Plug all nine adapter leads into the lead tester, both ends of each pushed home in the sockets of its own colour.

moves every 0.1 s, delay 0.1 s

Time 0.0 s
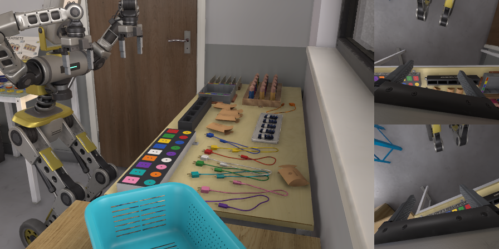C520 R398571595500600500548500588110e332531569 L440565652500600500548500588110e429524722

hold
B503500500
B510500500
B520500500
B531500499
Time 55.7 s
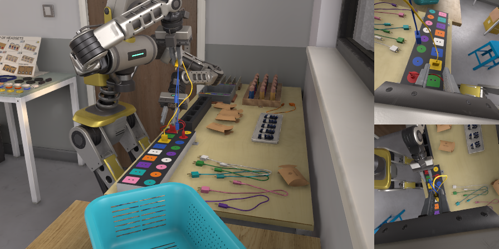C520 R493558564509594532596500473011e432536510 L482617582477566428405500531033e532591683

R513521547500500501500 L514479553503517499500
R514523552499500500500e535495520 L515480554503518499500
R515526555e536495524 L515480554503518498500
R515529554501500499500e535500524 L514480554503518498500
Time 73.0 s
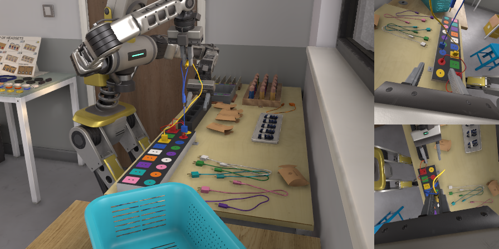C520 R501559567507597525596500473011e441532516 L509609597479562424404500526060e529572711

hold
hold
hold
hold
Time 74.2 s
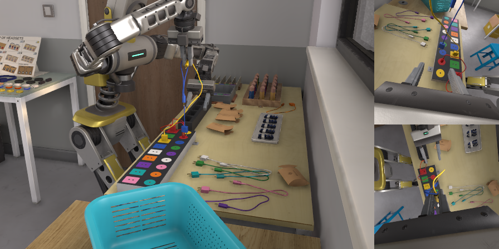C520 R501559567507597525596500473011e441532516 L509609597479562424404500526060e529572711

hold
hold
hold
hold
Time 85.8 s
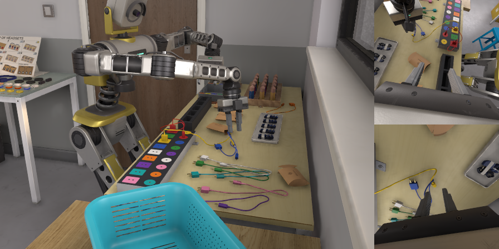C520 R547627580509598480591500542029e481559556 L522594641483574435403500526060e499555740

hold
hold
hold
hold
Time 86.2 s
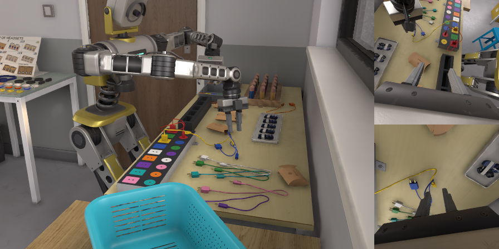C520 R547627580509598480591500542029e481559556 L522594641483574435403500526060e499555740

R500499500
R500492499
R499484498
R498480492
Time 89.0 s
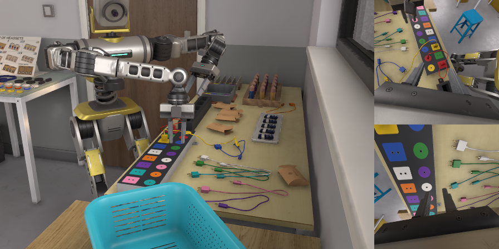C520 R492618532498598479600500492029e422554543 L505594601453574452429500570060e534555699

hold
hold
hold
hold
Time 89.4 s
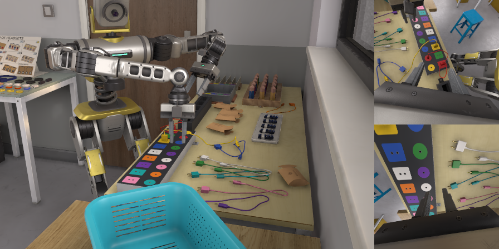C520 R493618532498598479600500492029e422554544 L506594601453574452429500570060e534555700

hold
hold
hold
hold
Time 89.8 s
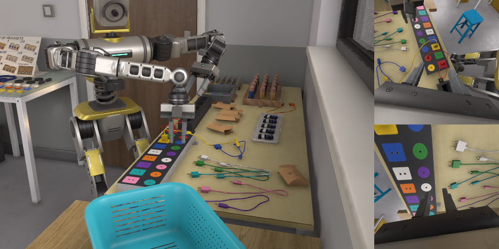C520 R493618532498598479600500492029e422554544 L506594601453574452429500570060e534555700

hold
hold
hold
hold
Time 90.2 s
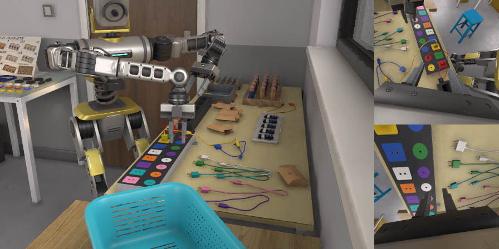C520 R493618532498598479600500492029e422554544 L506594601453574452429500570060e534555700

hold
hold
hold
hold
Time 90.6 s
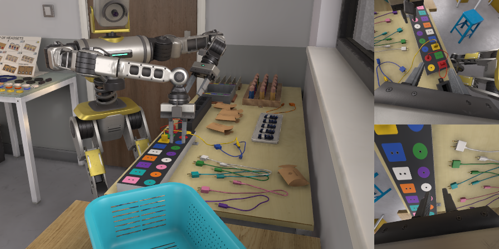C520 R492618532498598479600500492029e422554544 L506594601453574452429500570060e534555700

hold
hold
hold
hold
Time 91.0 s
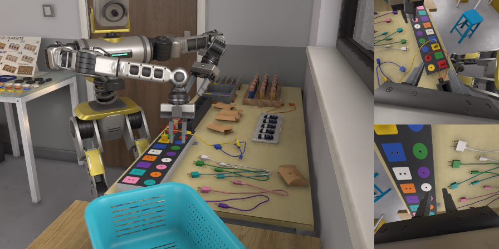C520 R492618532498598479600500492029e422554544 L506594601453574452429500570060e534555700

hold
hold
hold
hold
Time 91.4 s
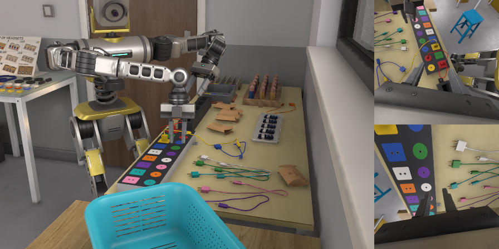C520 R492618532498598479600500492029e422554544 L506594601453574452429500570060e534555700

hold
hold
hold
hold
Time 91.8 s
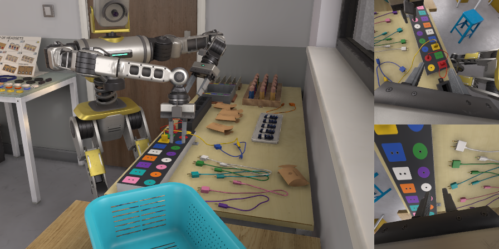C520 R492618532498598479600500492029e422554544 L506594601453574452429500570060e534555700

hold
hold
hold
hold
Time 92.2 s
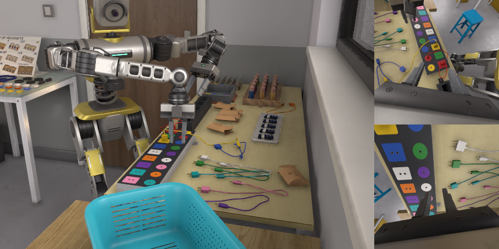C520 R493618532498598479600500492029e422554544 L506594601453574452429500570060e534555700

R497498499505503499500 L508506496504495497500
R494496499511507499500 L518513492509490494500
R491493497518512497500 L526521485515484491500
R489492497522515495531 L531527480520478489477
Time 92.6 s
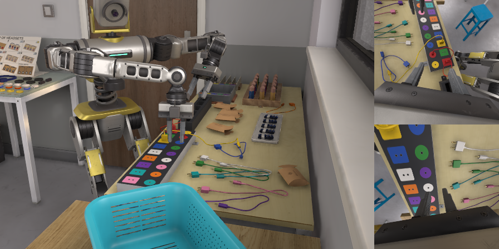C520 R491617532498599489599500485029e421554542 L511598599462581455422498563060e536556697

R486491495525517493500 L530530473522474489500
R485490496526518492500 L527531469523473489500
R485489496526519490500 L524531467524472491500
R486489497525518488500 L520529466524471493500e506516425
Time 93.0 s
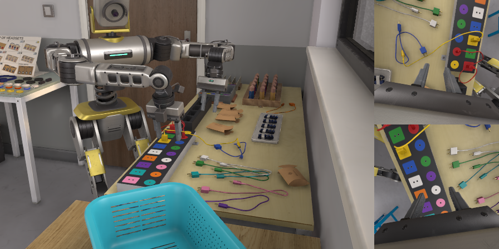C520 R485613530511596525592500460060e411558536 L523611587489596476404496529037e545564674

R486490496523517486500 L516527467523472495500e498512427
R487491497521517486500 L514524469522473497500e492509435
R489492497518514488500 L511520475519477499500
R491493498514511489500 L508515481515482501500
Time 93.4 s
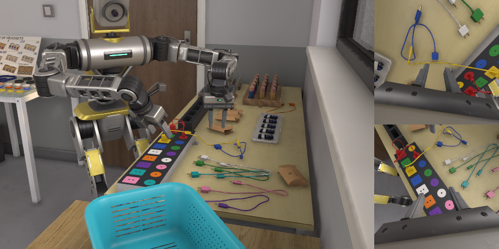C520 R479608528539579548578499437060e393566530 L529622574498600507401498488037e545570644

R494495499509508492500 L506510487510487501500
R496497499505505495500 L504506492506492501500
R498499500503502498500 L502503496
R499500500 L501501499501499500500
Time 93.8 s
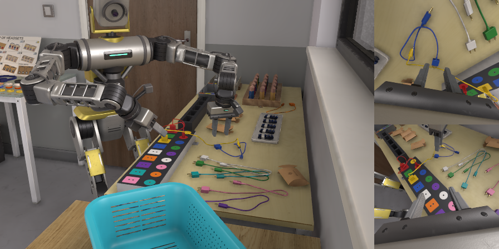C520 R477606528552568552571500429060e383571529 L532626569494598520404500471037e540571630

L500500500
hold
hold
L499505503504500501500
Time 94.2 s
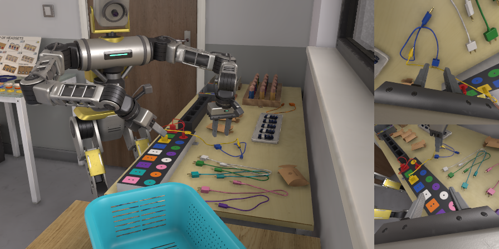C520 R477606528552568552571500429060e382571529 L532626569494598520404500471037e540572629

L499511506509500503500
L498515508513500504500
L498517509515500505500e490502482
L498518509514500504500e489502480
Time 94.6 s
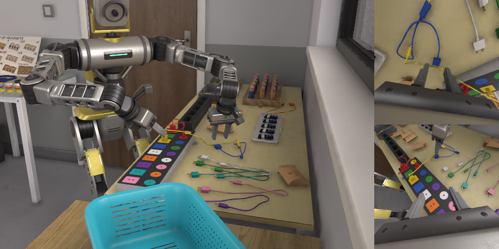C520 R477607528552568552571500429060e382571529 L531631571489593534404500471037e538573626

L498517507511500503500e490501483
L498516506507500502500e493501487
L499514504504500501500e496501495
L500510503
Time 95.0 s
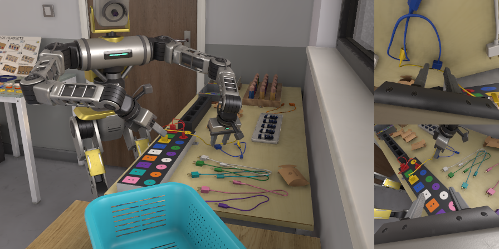C520 R477607528552568552571500429060e382571529 L530638574485587547404500470037e534574619

L500507501
hold
hold
L500500500
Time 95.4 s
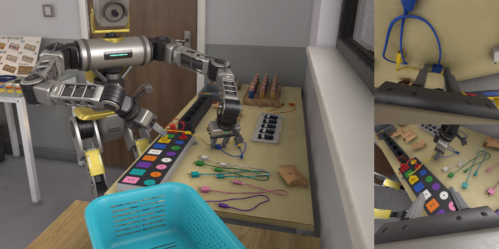C520 R477606528552568552571500430060e382571529 L530640575485587548404500471037e533575618

hold
L500500500500500500463
hold
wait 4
L500488499499501500500
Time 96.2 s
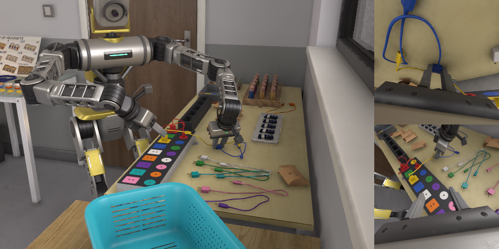C520 R477607528552568552571500429060e382571529 L530640575485587548404500471022e533575618

L501475497498502499500
L504461489493507498500e507474503
L506454481488513497500e507466502
L508449476484516496500
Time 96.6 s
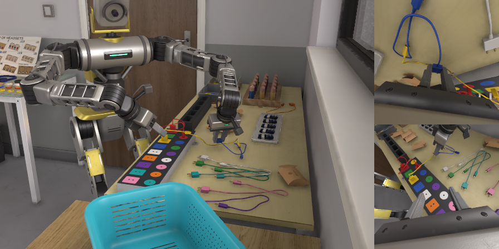C520 R477606528552568552571500430060e382571529 L531631572489589544403500475022e535569619

L510448474483517497500
L512445474482517498500
L514445476482517499500
L514444480483516501500
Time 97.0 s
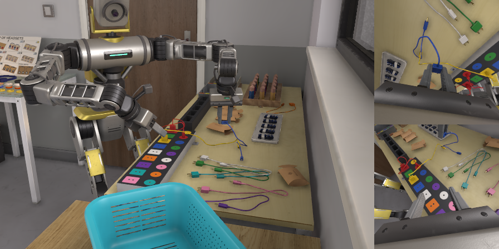C520 R477607528552568552571500430060e382571529 L535608562502598522400502500022e537556622

L514443484484515502500
L513441489484514503500
L511440493484514504500
L508440497484514505500
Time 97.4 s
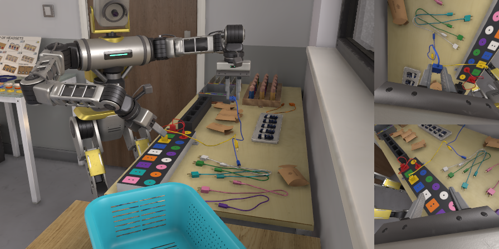C520 R477607528552568552571500430060e382571529 L541583555501600497403502522022e539547626

L505440499484515506500
L501440503484515507500
L497441506485515508500
L494449508487514508500
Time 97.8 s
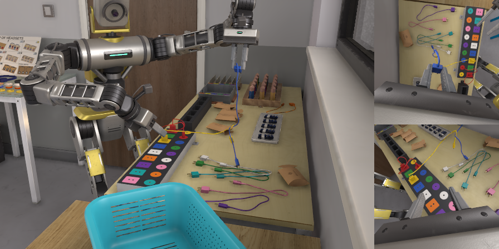C520 R477607528552568552571500430060e382571529 L543557554489596474410501543022e539539631

L493459507490512507500
L495471506493508506500
L496482504495505504500
L498492502
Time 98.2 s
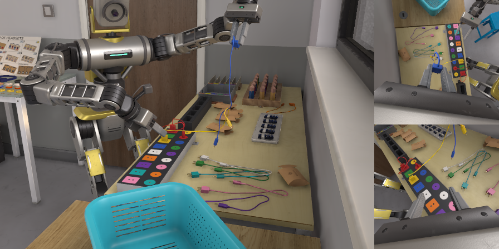C520 R477607528552568552571500429060e382571529 L541539557474589462418500557022e538534633

L499498500
hold
hold
hold
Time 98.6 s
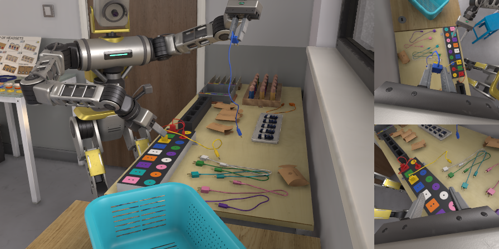C520 R477607528552568552571500429060e382571529 L540537558472588461419500559022e538534633

hold
L500500500
hold
hold
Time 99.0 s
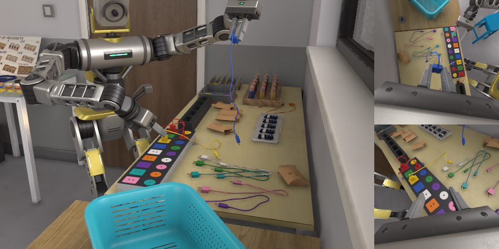C520 R477607528552568552571500429060e382571529 L540537558472588461419500559022e538534633

hold
hold
hold
hold
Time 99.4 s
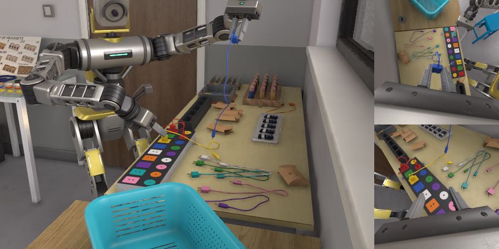C520 R477607528552568552571500429060e382571529 L540537558472588461419500559022e538534633

hold
hold
hold
hold
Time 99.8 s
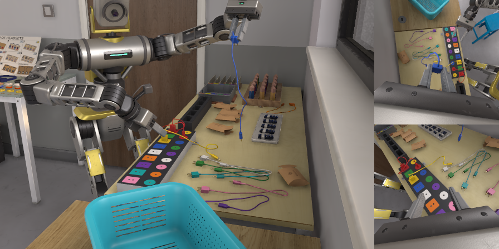C520 R477607528552568552571500429060e382571529 L540537558472588461419500559022e538534633

hold
hold
hold
hold
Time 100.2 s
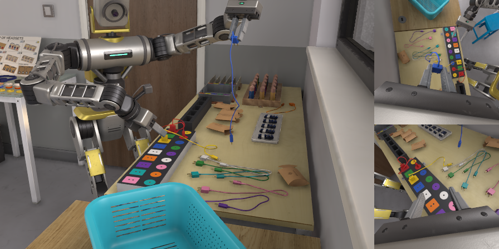C520 R477607528552568552571500429060e382571529 L540537558472588461419500559022e538534633

hold
hold
hold
hold
